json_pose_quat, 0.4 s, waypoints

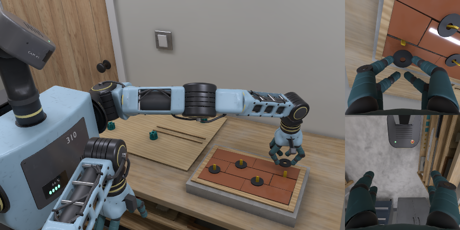R 284 -20 211, 0 0 -100, 0 100 0, 112, tips 19 -66 131, 19 66 131, -19 66 131, -19 -66 131. L 539 536 98, -5 15 -99, -94 -35 0, 34, tips 19 25 131, 19 -25 131, -19 -12 128, -19 11 128. Base. Camera 676 -406 832, -44 73 -52, 88 47 -7
{"right": {"position": [0.284, -0.020, 0.211], "rotation": [0.001, 0.000, -1.000, 0.001], "gripper": 0.112, "thumb": [0.019, -0.066, 0.131], "index": [0.019, 0.066, 0.131], "middle": [-0.019, 0.066, 0.131], "ring": [-0.019, -0.066, 0.131]}, "left": {"position": [0.539, 0.536, 0.098], "rotation": [0.046, -0.819, 0.569, 0.062], "gripper": 0.034, "thumb": [0.019, 0.025, 0.131], "index": [0.019, -0.025, 0.131], "middle": [-0.019, -0.012, 0.128], "ring": [-0.019, 0.011, 0.128]}, "base": [0.000, 0.000, 0.000]}

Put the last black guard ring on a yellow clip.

{"left": {"position": [0.546, 0.513, 0.092], "gripper": 0.019, "thumb": [0.019, 0.015, 0.129], "index": [0.019, -0.011, 0.127], "middle": [-0.019, -0.011, 0.127]}}
